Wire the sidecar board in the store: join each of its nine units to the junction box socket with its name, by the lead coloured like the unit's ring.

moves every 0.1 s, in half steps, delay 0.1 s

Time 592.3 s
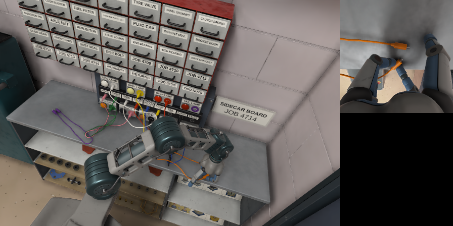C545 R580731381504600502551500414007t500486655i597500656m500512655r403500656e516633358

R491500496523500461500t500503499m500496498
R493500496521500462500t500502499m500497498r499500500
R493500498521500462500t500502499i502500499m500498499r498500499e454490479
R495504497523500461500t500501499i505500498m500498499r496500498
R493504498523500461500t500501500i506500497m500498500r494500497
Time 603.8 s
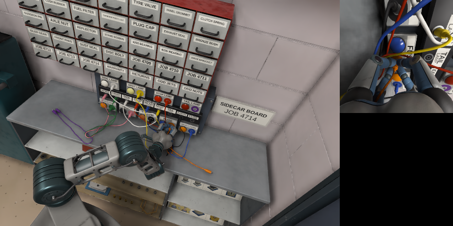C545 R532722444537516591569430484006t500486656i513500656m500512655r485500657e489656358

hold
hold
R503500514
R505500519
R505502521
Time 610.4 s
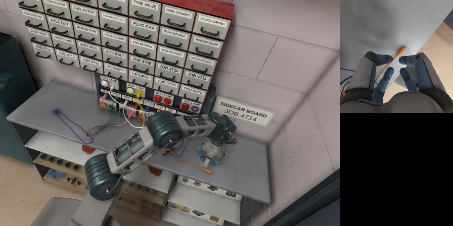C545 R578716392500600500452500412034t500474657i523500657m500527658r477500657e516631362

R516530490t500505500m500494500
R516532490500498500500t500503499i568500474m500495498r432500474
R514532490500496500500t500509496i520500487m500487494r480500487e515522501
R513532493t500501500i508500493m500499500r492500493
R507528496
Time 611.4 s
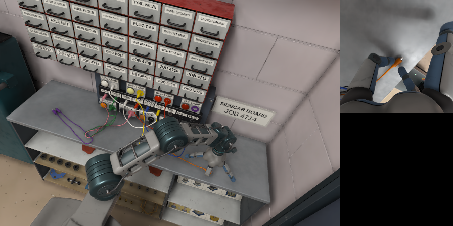C545 R583731389500600499455500411020t500481657i624500638m500520657r376500638e522638363

R498510500
hold
hold
Rt500504501m500496501
hold
R500508500500500502500t500504500m500496500
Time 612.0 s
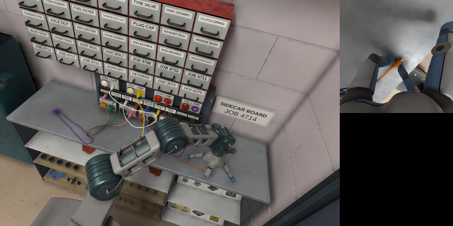C545 R583731389501600500456500410015t500483658i624500638m500517658r376500638e522638363

Rt500505500m500495500
Rt500505500m500495500
Rt500501500m500499500
Rt500504497i498500502m500493496r502500502
Rt500508495i495500505m500486492r505500505
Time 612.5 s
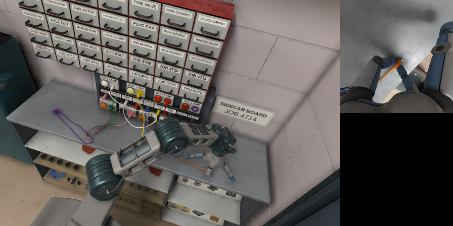C545 R583731389500600500456500410010t500486658i624500638m500515658r376500638e522638362

Rt500511493i493500506m500482489r507500506
R498508500i493500506m500483490r507500506
Ri493500505m500484491r507500505
Rt500510495i493500505r507500505
Ri493500505r507500505
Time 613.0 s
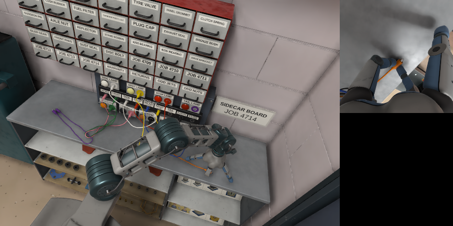C545 R583731389500600500456500410007t500487656i615500646m500513656r385500646e522639362

Ri493500505r507500505
Ri493500505r507500505
R498500500i493500504r507500504
R498486500
R498476499500492500500i498500501r502500501
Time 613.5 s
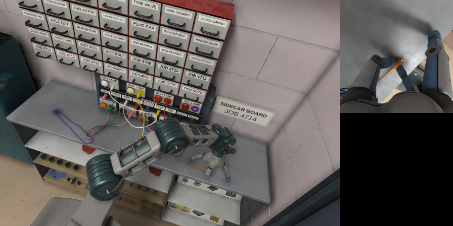C545 R583731389500600500456500410007t500487656i604500653m500513656r396500653e522638362

R497474495500480500500i497500502r503500501
R496480491500466500500i496500502r504500502
R495482487500450500500i497500501
R492484485500438500500i499500500r504500502
R492488483500432500500i498500501
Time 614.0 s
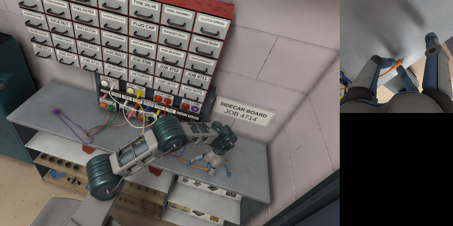C545 R582725387500600500485500401007t500487656i600500655m500513656r400500655e520635361

R490494486500432500500i497500501
R491500488500436500500
R491504490500444500500
R491508490498456500500
R494512491498470500500
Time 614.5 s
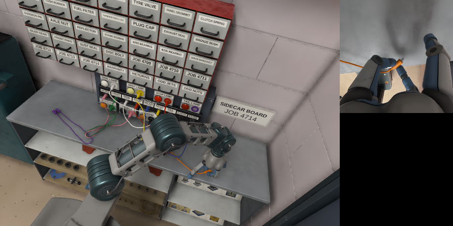C545 R579725383500600500541500409007t500487656i598500656m500513656r402500656e518631359

R496522491500484500500
R498526490
R496524493
R497516497500500500500
hold
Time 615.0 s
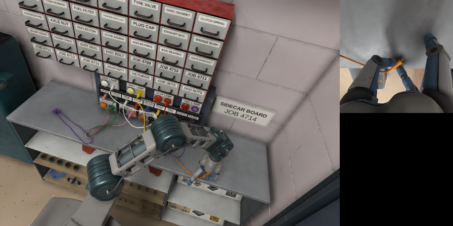C545 R578730381500600500551500414007t500487656i597500656m500513656r402500656e519631358

R500502498
hold
hold
R498500499508498484500t500508496m500488494r501500500
R495500497519498469500t500506497m500491496
R491498496523500461500t500505498m500493497
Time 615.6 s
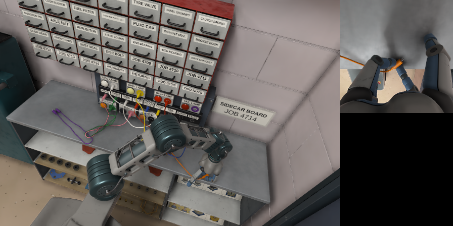C545 R579731381504600502551500414007t500487656i597500656m500513656r402500656e517630357

R495500497523500461500t500504498m500494497e439476478
R495500497521500462500i502500499m500494497r498500499
R493502498521500462500t500503499i504500498m500495498r495500498
R495504497523500461500i506500497m500496498r494500497
R495504497523500461500i507500497r493500497
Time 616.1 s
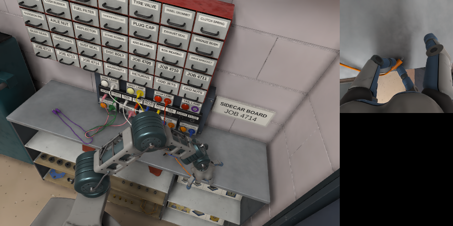C545 R578731381538590523551500414007t500487656i599500655m500513657r401500655e502623352

R495506497521500462500i506500497r494500497
R497508497521500462500i505500497m500497499r495500497
R497510497523500461500t500502499i504500498r496500497
R498512499523500461500i504500498
R498514499523500461500r497500498
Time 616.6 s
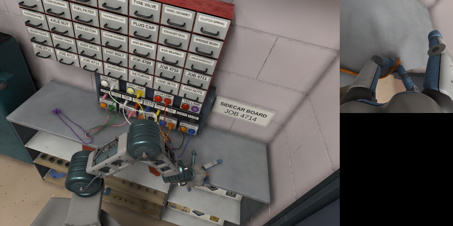C545 R577732380568561541551500414007t500487657i608500650m500513657r392500650e503630343

R498516499521500462500i502500499
R500518500521500462500i502500499r498500499
R500518498522498464500i502500498
R500514498515498476500i503500497
Ri505500496
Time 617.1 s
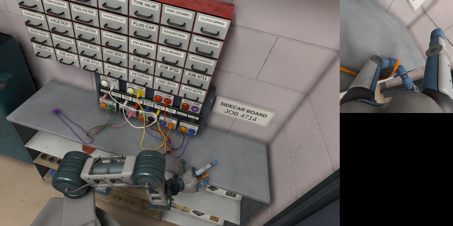C545 R577733380582529549551500414009t500486657i612500648m500514657r390500649e507652334

Ri503500497m500497498
Ri498500501
Rt500507497i497500502m500493496r499500499
Rt500516491m500478487
Rt500526483i496500503m500464474r502500501
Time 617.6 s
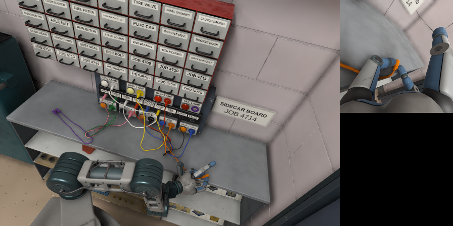C545 R577733380584524550551500414010t500485657i613500647m500514657r389500648e506657332

Rt500530478i493500504m500458465r506500504
R500506502i493500505r507500504
Ri493500504m500459465r507500504
Ri492500504r507500504
Rt500528482r506500503
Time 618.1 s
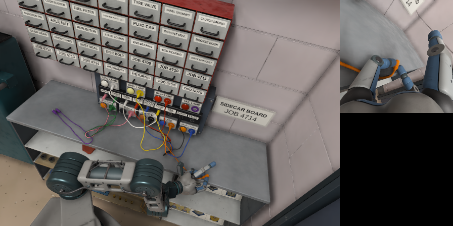C545 R577733380584523550551500414006t500487656i605500652m500513656r395500652e506657332

hold
Ri482500507
Ri480500507
Ri480500507
Ri479500505
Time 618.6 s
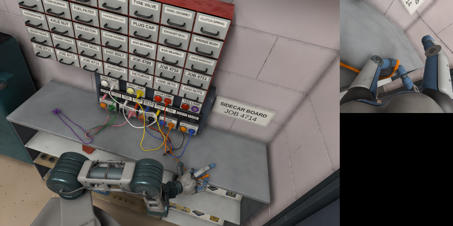C545 R577733380584523549551500414006t500487656i585500660m500513656r401500655e506657332

Ri479500504
Ri479500503
Ri479500501
Ri479500500
hold
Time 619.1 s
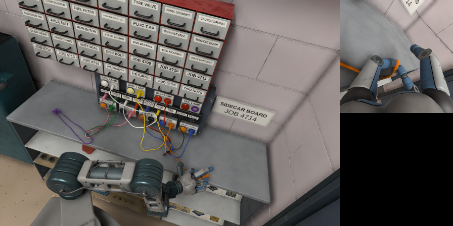C545 R577733380584523550551500414006t500487656i559500665m500513656r401500655e506657332

hold
R500494498
R499480494
R498462490499498502500
R496450484497498505500
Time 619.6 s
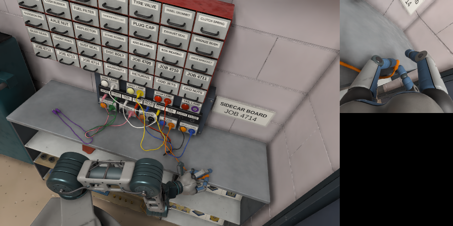C545 R576730379583524550551500414006t500487656i544500665m500513656r401500655e505652331

R494428475496498507500
R494408475494498510500e450390496
R498396490493498512500e433376519
R502392516493498512500
R499414554491498513500
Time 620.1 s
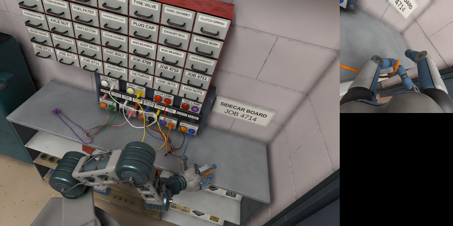C545 R575711374581532550552500415006t500487656i544500665m500513656r401500655e495630331

R493444582493498512500
R490470587494500510500
R491484572496500507500
R492492551497500505500
R494496532
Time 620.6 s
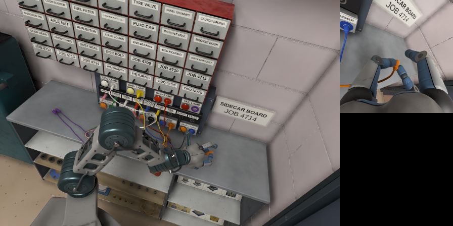C545 R573697392577542548553500415006t500487656i544500665m500513656r401500655e481615346

R498498515
R499500506
hold
R500500500
Ri501500498r507500503
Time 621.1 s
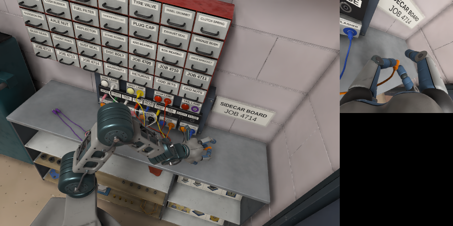C545 R573697396576543548553500415006t500487656i544500665m500513656r401500655e479615348

Ri480500496
Ri480500496r520500507
Ri480500495r520500506
Ri488500495r520500506
Rr521500504
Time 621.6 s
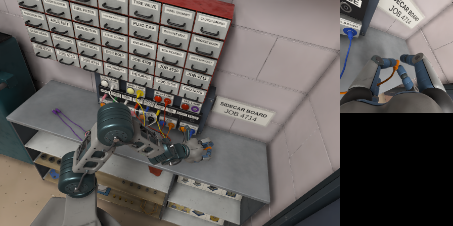C545 R573697396576543548553500415006t500487656i525500660m500513656r420500661e479615348

Rr521500503
Rr521500502
Rr521500500
hold
hold
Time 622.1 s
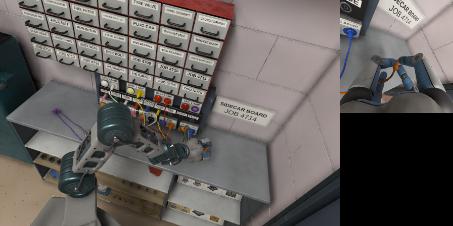C545 R573697396576543548553500415006t500487656i520500657m500513656r449500665e479615348

R495502505497494495500
R489504513493486489500
R482506521491476482500
R478506528489468474500
R472510536486462468500
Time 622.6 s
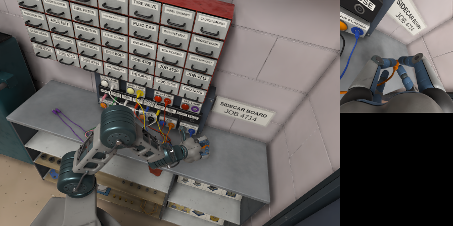C545 R570698400574538555563490423006t500487656i520500657m500513656r455500664e481616347

R467508541485456463500e538548478
R467508543484452459500e537558476
R467508543484452459500e534558479
R468508545484452461500
R467508543484452461500
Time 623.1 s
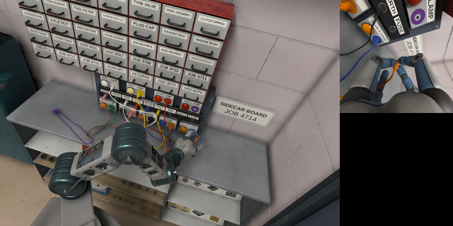C545 R561700411557525578578455457006t500487656i520500657m500513656r455500664e490628343

R473508540487458464500
R477506541488464470500
R486504545490474478500
R499504546494482485500
R506502548
